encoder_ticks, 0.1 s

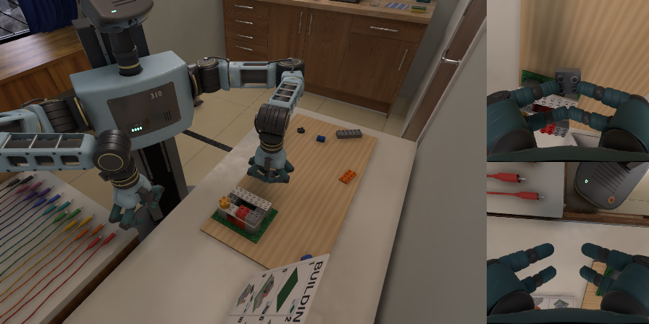R joints 125 43 -114 121 -68 79 130, 385 -133 876, 0 0 -100, -50 87 0, 32, tips 19 -24 109, 19 24 109, -19 24 109, -19 -24 109. L joints 95 55 -87 108 -85 97 94, 454 221 858, -1 1 -100, 76 65 -1, 20, tips 19 18 109, 19 -18 110, -19 -6 105, -19 6 105. Torso joints 541. Base. Camera 870 -124 1451, -61 38 -69, 54 84 -2
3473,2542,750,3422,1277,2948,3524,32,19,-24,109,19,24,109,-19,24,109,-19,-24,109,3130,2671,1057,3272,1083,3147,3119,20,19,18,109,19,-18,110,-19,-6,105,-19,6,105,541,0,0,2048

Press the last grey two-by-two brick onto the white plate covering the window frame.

3473,2542,749,3423,1276,2947,3524,32,19,-24,109,19,24,109,-19,24,109,-19,-24,109,3121,2519,1060,3132,1064,3133,2968,5,19,10,105,19,-5,102,-19,-5,103,-19,5,104,541,0,0,2048
